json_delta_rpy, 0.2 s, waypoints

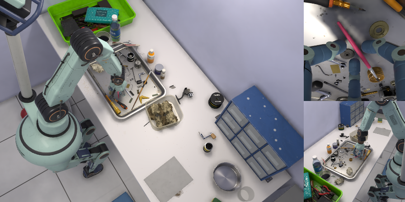R 336 44 24, 7 14 -99, -8 99 14, 25, tips 0 -21 145, 17 10 145, -17 10 145. Camera -45 -685 1513, 30 34 -89, 83 -55 7

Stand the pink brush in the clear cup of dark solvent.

{"arm": {"position": {"x": -0.6, "y": -0.3, "z": -1.0}, "grip": 0.21, "thumb": {"thumb_x": 0.0, "thumb_y": -1.9, "thumb_z": 1.5}, "index": {"index_x": 2.5, "index_y": 1.8, "index_z": 1.6}, "middle": {"middle_x": -2.5, "middle_y": 1.8, "middle_z": 1.6}}}
